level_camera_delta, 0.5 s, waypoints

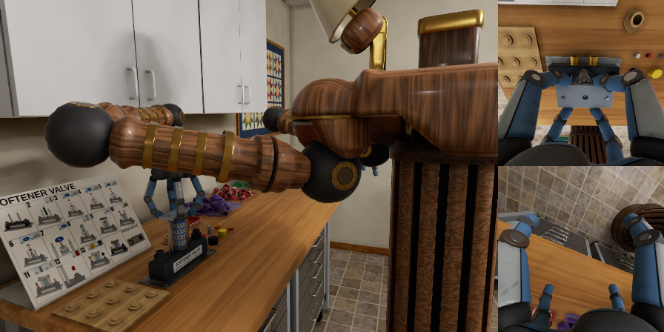R 491 278 1562, 0 100 0, -70 0 -72, 195, tips 0 -110 179, 109 0 179, 0 109 179, -109 0 179. L -228 285 963, 0 100 0, -37 0 93, 69, tips 0 45 177, 43 4 177, -4 -43 177, -44 -4 177. Base. Camera 1411, 0 15 99, 100 3 0

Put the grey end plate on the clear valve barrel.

R500500500 L500508500500500500485t500495499i493496498m504507498r508504498 B500500500
